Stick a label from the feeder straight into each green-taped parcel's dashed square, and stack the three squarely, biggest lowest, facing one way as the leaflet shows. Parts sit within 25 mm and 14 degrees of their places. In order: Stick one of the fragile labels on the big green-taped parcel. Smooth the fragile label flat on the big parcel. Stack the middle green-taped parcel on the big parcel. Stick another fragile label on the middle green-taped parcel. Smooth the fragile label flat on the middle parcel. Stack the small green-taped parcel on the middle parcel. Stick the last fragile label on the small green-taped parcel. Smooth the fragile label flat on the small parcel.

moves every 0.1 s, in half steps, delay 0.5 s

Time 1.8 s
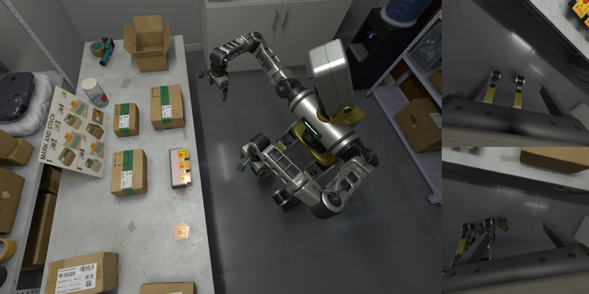C562 R505720446500600500447500585110e550686499 L541726345500600500447500585110e592680295

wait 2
L503502507504498499500
L506504515511498498500
L508504524517496497500
L510504534523492494500
L515502543530490491500
L518500550536488490500
L521494558543486487500
L524484563547484484500
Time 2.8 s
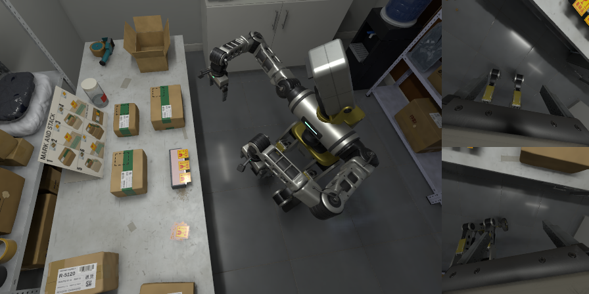C562 R505720446500600500447500585110e550686499 L542727348501600506446496584110e592682294

L526472563554480479500
L524460561559478474500
L523446557562476470500
L518430548565472464500
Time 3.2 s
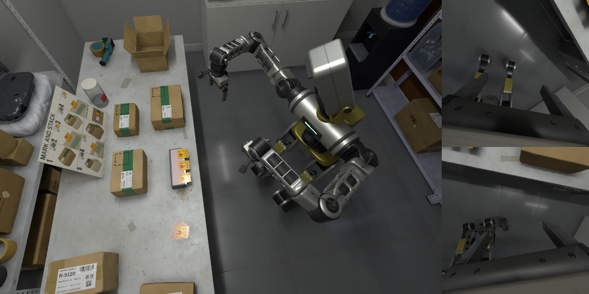C562 R505720446500600500447500585110e550686499 L545727358506595530438480576110e593689291

L515416531568472457500
L508406512571472449500
L499398492574472444500
L490394466577472440500
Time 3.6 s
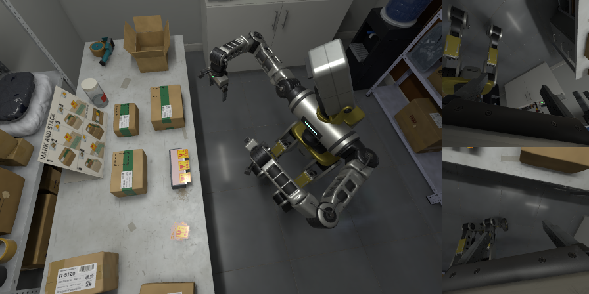C562 R505720446500600500447500585110e550686499 L551719371513572568423465553110e596701288

L480398438578476434500
L470406412579480428500
L464422386582484425500
L462442364584488423500
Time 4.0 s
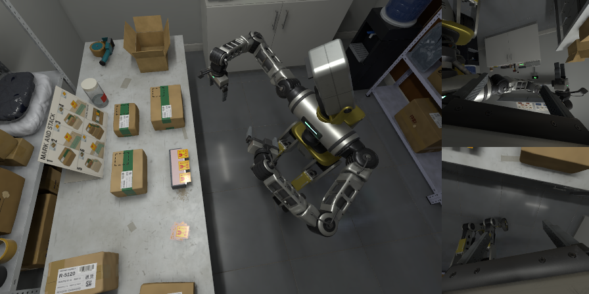C562 R505720446500600500447500585110e550686499 L553700377511523597404478517110e603715284

L459468345586492423500
L463496336588496424500
L468524332590502426500
L475550334591506428500
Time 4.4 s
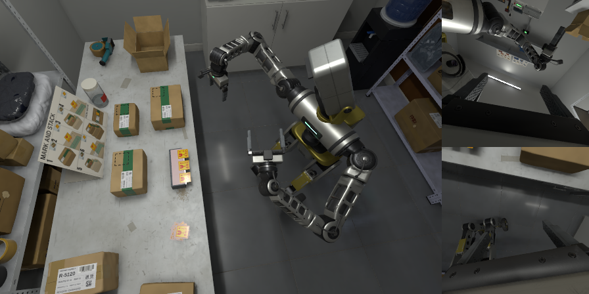C562 R505720446500600499447500585110e550686499 L548678361489463592404526499110e615730282

L486574341593508431500
L498594358595510433500
L509608374594512437500
L518618392593512441500
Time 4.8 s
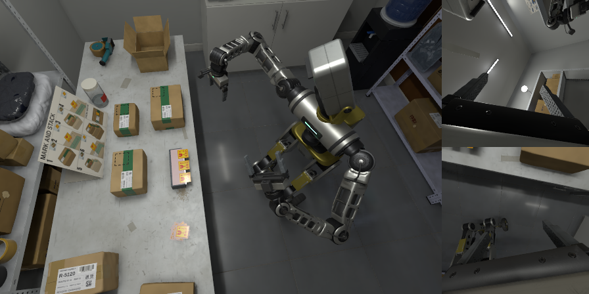C562 R505720446500600499447500585110e550686499 L540674326452431554433569528110e633742283

L529622410592510447500
L541620428590508450500
L550616442587506456500e565512535
L561610453586504462500e557518544
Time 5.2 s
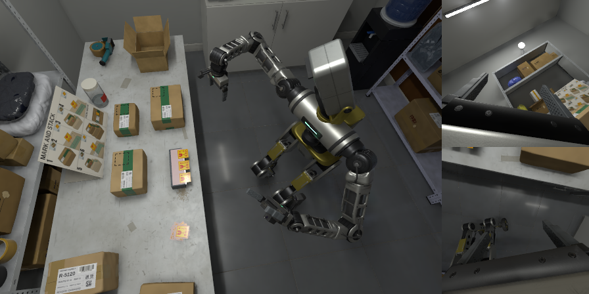C562 R505720446500600499447500585110e550686499 L538691293419443512473555579110e652748286

L571600465581504467500e555516548
L579588477576502470500e553510547
L583574488571502476500e551506547
L586560496566504481500e549502545
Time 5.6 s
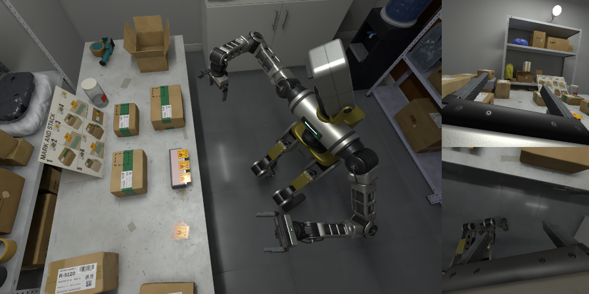C562 R505720446500600499447500585110e550686499 L546718274402480491492496600110e669750292

L587548503562506484500e546496542
L588534507555506485500e544492540
L587522511551506486500e540490537
L585512514546506490500e537488533
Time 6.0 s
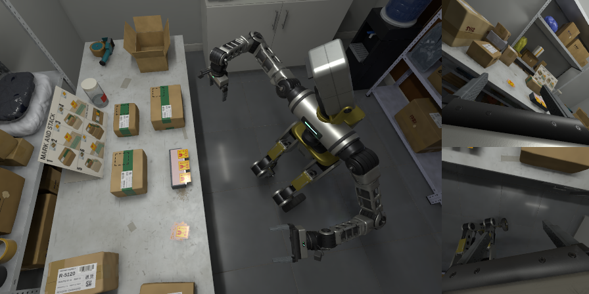C562 R505720446500600500447500585110e550686499 L562739268401511492487441580110e682752302

L582504516542508491500e533488530
L578496517538508492500
L574490519533508495500
L568486518529508497500
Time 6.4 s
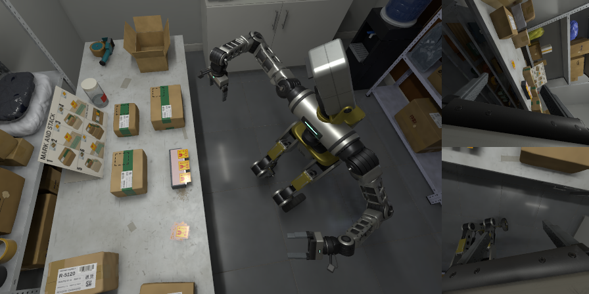C562 R505720446500600500447500585110e550686499 L582748269403525504480414546110e692750311

L562484517525508496500
L556484516521508497500
L548484514518508499500
L540486513514506498500
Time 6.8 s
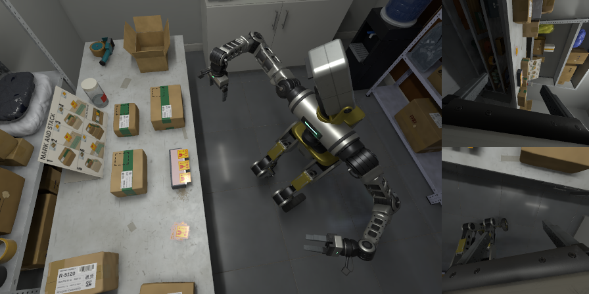C562 R505720446500600500447500585110e550686499 L600748273406527518476405518110e699747317

L533486512511506498500
L525488508508504499500
L517492505506502501500
L510498504502502500500
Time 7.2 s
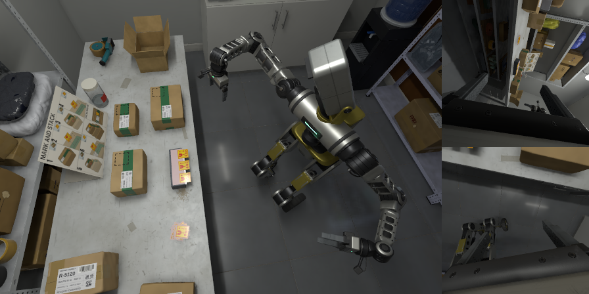C562 R505720446500600500447500585110e550686499 L614744277408525529474403502110e703744321

hold
L500500500
hold
hold
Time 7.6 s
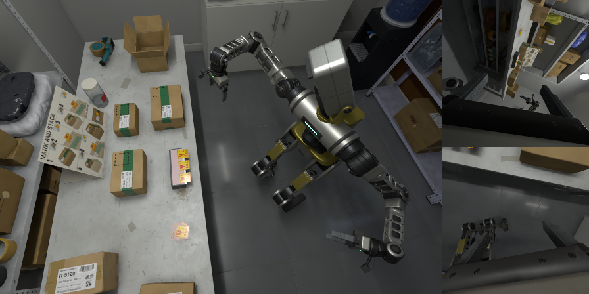C562 R505720446500600500447500585110e550686499 L620741280409524534473404495110e705742323

hold
R501502496498502500500
R504502489492504497500
R508504479489506494500
R511506471485510493500e496504497
R515506462479512490500e500504500
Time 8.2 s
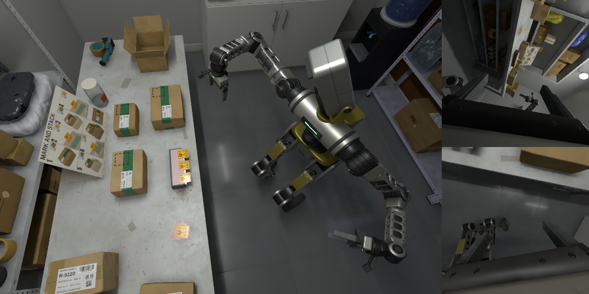C562 R505720446500600500447500585110e550686499 L621741280409524535473404495110e705742323

R516502456476516486500e498506500
R519500446473518481500e494514499
R523496439469522479500e494516499
R528488432466524474500e498516502
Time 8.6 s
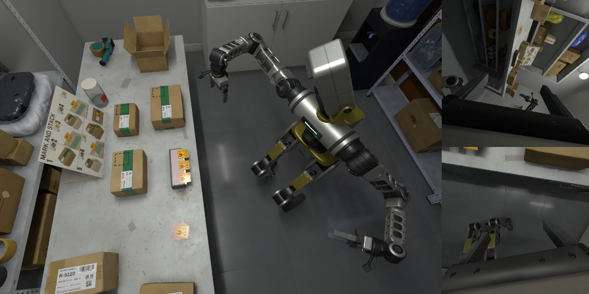C562 R507721442503600492452509587110e550688499 L621741280409524535473404495110e705742323

R531480426463528467500e494518499
R531472422462530459500
R532460420461532453500
R530448420463532445500
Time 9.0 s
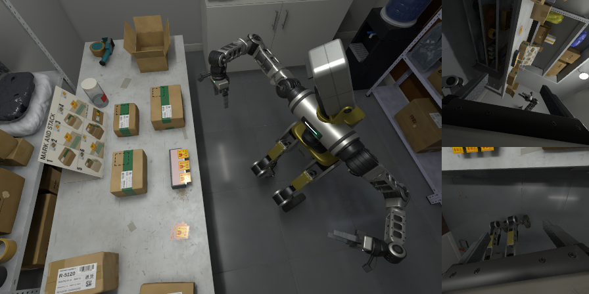C562 R511721430514594470467533589110e549690499 L621741280409524535473404495110e705742323

R527434421464532437500
R523422425466532427500
R518410432467530417500e485522491
R508402439471526410500e484516487 Le496504499
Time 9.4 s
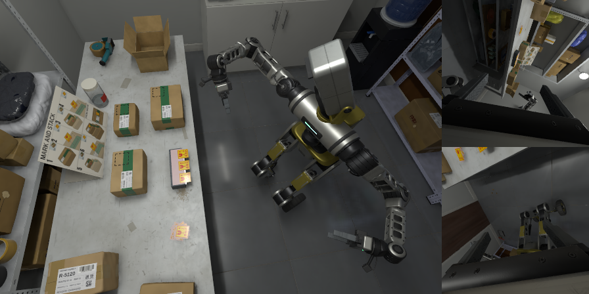C562 R518714413529575441501562579110e548694498 L621741280409524535473404495110e705742323

R497398445474520402500e480514486
R486396453477516395500e479516482
R470400460483510388500e479514482
R457406464487502382500e477514480
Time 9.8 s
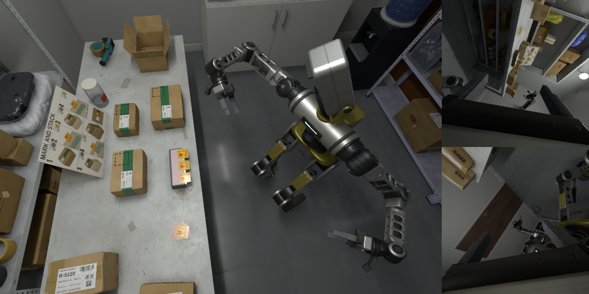C562 R524697397543536417554563555110e544700496 L621741280409524535473404495110e705742323

R445416466490494377500e475508478
R435432467493488373500e476506476
R429452464498482370500e474504471
R426474459500476368500e476502474
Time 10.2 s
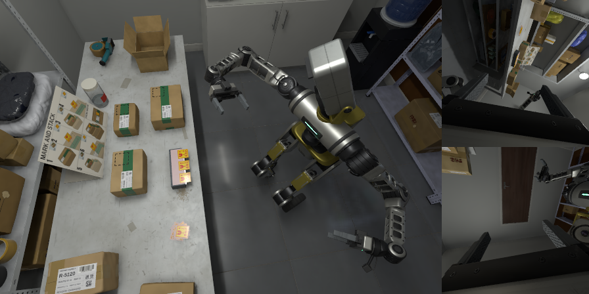C562 R521675386540486410591509539110e539703492 L621741280409524535473404495110e705743323

R427494451502472368500e476498474
R432514444506468367500e475496469
R442534437508466368500e475492467
R455552432512468368500e475488465
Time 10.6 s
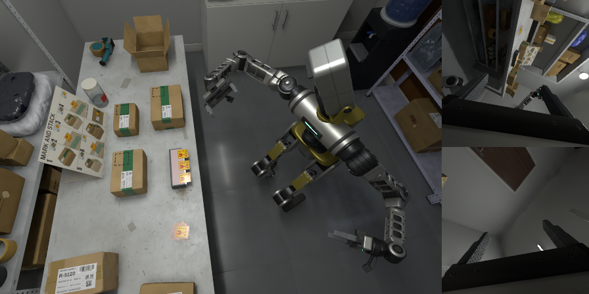C562 R507659378517453413556433548110e533705486 L621741280409524535473404495110e705742323

R471570430516470371500e477484466
R487584433519474373500e481480470 Le500500502
R500594439525478376500e483476471 Le500500500
R510602451533486380500e486472473 Le500500500
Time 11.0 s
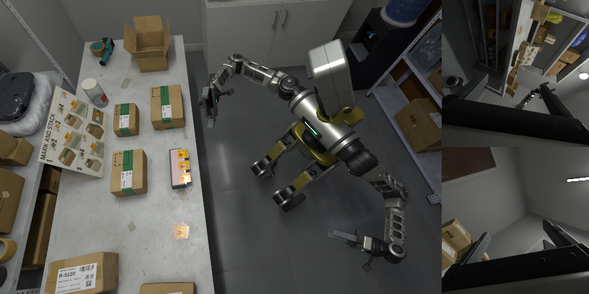C562 R493662366488454412461421547110e528704479 L621741280409524535473404495110e705743323

R517606468539492389500e490470478 Le500500500
R520602491544498406500e494470487
R520590514545502424500e498468489
R515574531546506443500e501474496
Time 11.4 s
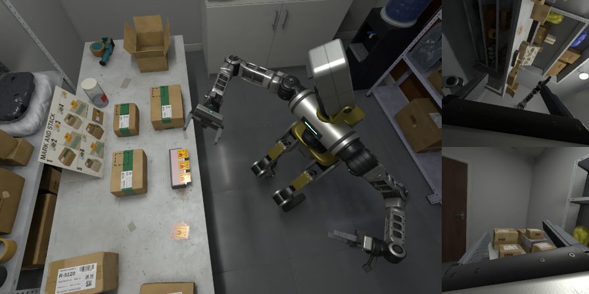C562 R489680351477487404404488525110e523699472 L621741280409524535473404495110e705743323

R511562544544504457500e504478503
R505550554542502465500e504480503
R504538560539502472500e505482505
R506530562534500477500e505484505
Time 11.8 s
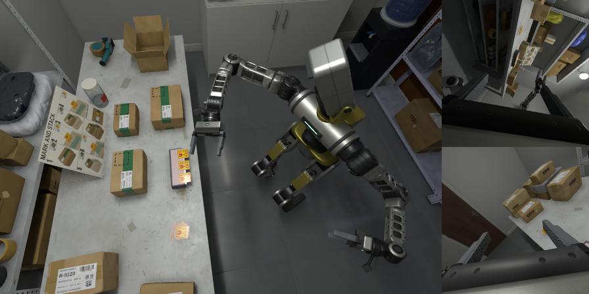C562 R493702348486533407418549530110e522693468 L621741280409524535473404495110e705743323

R506522562532500481500e507488509
R506516560529498483500e505484505
R508510558527498484500
R509506554523498486500
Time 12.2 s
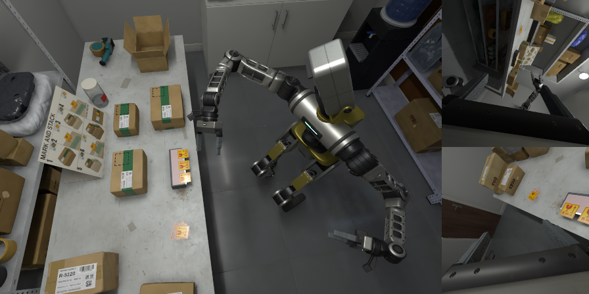C562 R495713359497563422435558549110e522689469 L621741280409524535473404495110e705743323

R510504548519496485500
R509502542516496487500
R510500538516496491500
R509498532513498492500e504490503
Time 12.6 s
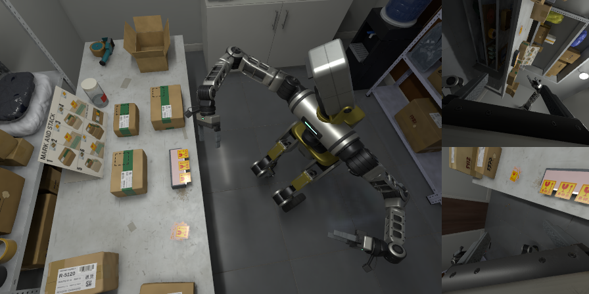C562 R497717373508578438442554561110e524686471 L621741280409524535473404495110e705743323

R508498526510498491500e504490503
R505498519507498493500
R502498514505498497500
hold
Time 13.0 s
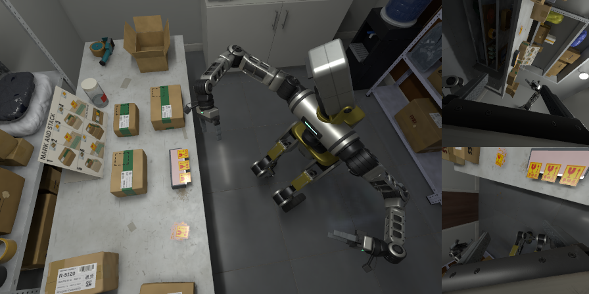C562 R499717383517584449446551567110e525685472 L621741280409524535473404495110e705743323

R502500502
hold
hold
hold
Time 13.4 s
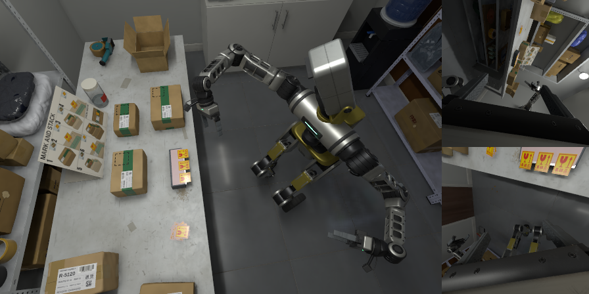C562 R500717387522586454447550569110e526684473 L621741280409524535473404495110e705743323

B499500497
B497500489
B494500478
R500500502 B491500467
B488501457
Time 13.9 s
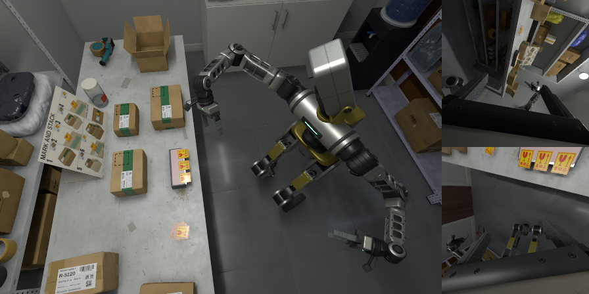C562 R501717388522586454447550569110e526684473 L621741280409524535473404495110e705743323

L498500500 B486501449
B484501441
R500500502 B482501434
R502500502 B480501429
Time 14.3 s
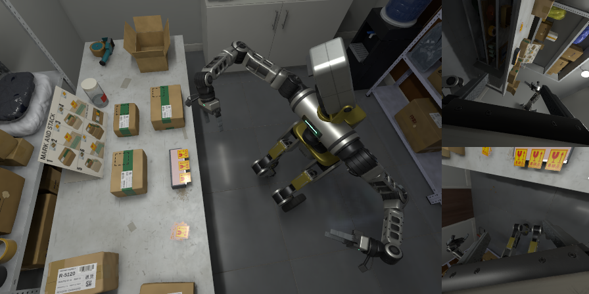C562 R502717397519586453452550572110e533684481 L616741282412524540473404497110e702743320

B479501426
B479501424
R500500500 L500500500 B479502423
B480502424
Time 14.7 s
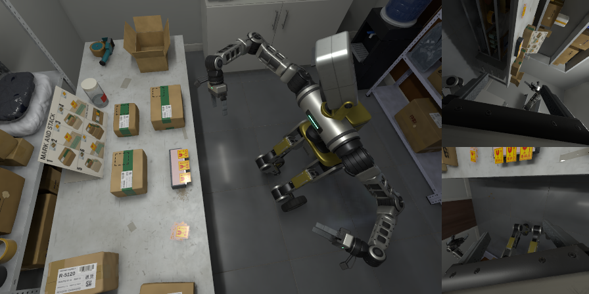C562 R511717423510586450465550580110e556684500 L602741289420524555473404502110e693743311

L500500500 B480502427
B481501431
B483501437
B485501444
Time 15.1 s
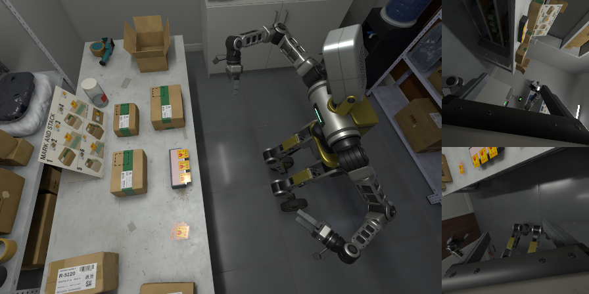C562 R529717454498586449485550585110e591684518 L586741302435524573474404508110e680743302

L500500498 B487501453
R498500498 B490500462
B493500472
B495500482
